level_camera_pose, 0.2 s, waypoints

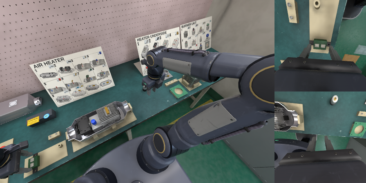R 80 479 359, 0 100 0, 78 0 62, 30. L -522 617 38, 0 100 0, 48 0 -88, 62. Base. Head -29 53. Camera 671, 0 80 60, 100 0 0
R520620340500600500578500562030 L369654260500600500548500412062 B500500500 E500500

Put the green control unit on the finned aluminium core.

L369658260500600500548500412062
